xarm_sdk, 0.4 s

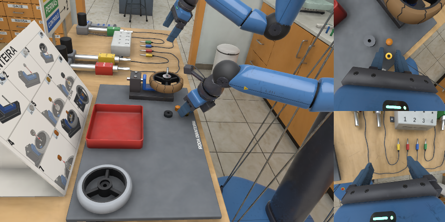R 474 -430 162, 40 -22 -89, 10 -96 28, 94. L 438 -42 30, 31 -41 -86, -80 -60 0, 32. Camera 617 651 532, -13 -80 -59, -99 9 10
right.set_servo_cartesian([473.5, -430.4, 162.5, 162.8, -21.1, 12.3])
right.set_gripper_position(850)
left.set_servo_cartesian([438.3, -42.0, 29.6, 179.7, -31.1, -52.7])
left.set_gripper_position(292)

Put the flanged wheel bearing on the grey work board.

right.set_servo_cartesian([473.9, -430.2, 162.4, 162.8, -21.0, 12.3])
left.set_servo_cartesian([440.2, -44.4, 60.4, 179.7, -31.1, -53.2])
left.set_gripper_position(293)
